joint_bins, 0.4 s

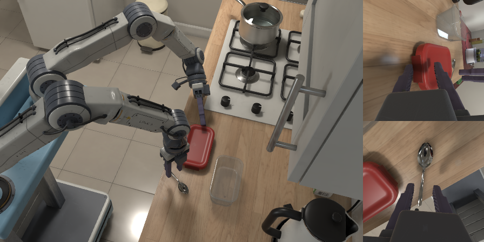R joints -32 48 81 0 52 71, 720 88 51, 0 0 -100, -63 -78 0, 32. L joints 39 62 82 62 74 -66, 765 315 37, 38 -78 -50, 1 -53 85, 36. Torso joints 761. Camera 855 -478 1056, -13 60 -79, 96 26 4

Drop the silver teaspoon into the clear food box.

129 138 126 128 121 127 103 139 112 126 116 143 140 115 128
